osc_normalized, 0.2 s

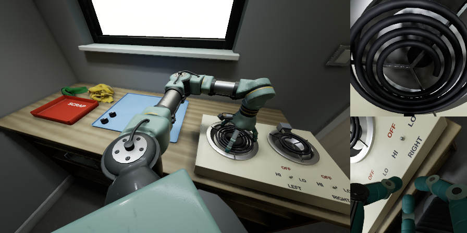R 539 -77 1156, 36 39 -85, -56 -63 -53, 20, tips 0 -18 147, 16 9 147, -15 9 147. L 466 272 1101, 0 0 -100, 9 100 0, 142, tips 0 88 143, 76 -43 143, -74 -42 144. Base. Head 64 40. Camera 65 77 1528, 33 69 -64, 90 -44 0

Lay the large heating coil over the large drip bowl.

[0.000, 0.000, 0.000, 0.000, 0.000, 0.000, 0.72, 0.000, 0.000, 0.000, 0.000, 0.000, 0.000, 0.000, 0.000, 0.000, -0.004, -0.002, -0.025, 0.000, 0.000, 0.000, -1.00, 0.000, 0.000, 0.000, 0.000, 0.000, 0.000, 0.000, 0.000, 0.000, 0.000, 0.000, 0.000, 0.000, 0.000]
